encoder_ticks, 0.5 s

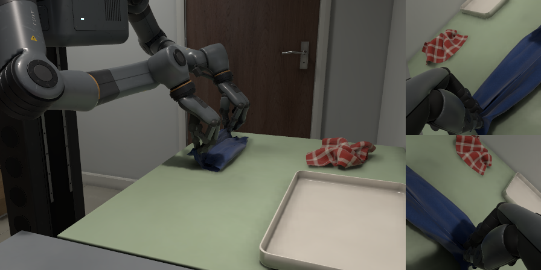R joints 27 32 -75 120 7 -85 79, 385 25 52, -16 1 -99, 98 14 -16, 0, tips 17 39 124, 24 52 125, 6 48 125, -14 43 56. L joints -17 57 -25 132 24 -60 36, 391 246 52, -16 0 -99, -97 21 16, 0, tips 16 -37 125, 24 -50 125, 6 -48 125, -14 -43 56. Torso joints 725. Base. Camera 730 -837 333, -35 90 -26, 93 37 0
2357,2413,1194,3408,2123,1082,2942,0,17,39,124,24,52,125,6,48,125,-14,43,56,1856,2694,1758,3552,2317,1368,2458,0,16,-37,125,24,-50,125,6,-48,125,-14,-43,56,725,0,0,2048

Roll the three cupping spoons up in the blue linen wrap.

2361,2412,1200,3410,2135,1072,2936,0,23,77,102,22,29,114,6,29,112,-13,42,57,1863,2697,1760,3552,2327,1360,2455,0,23,-80,102,22,-28,114,6,-29,112,-13,-43,56,725,0,0,2048
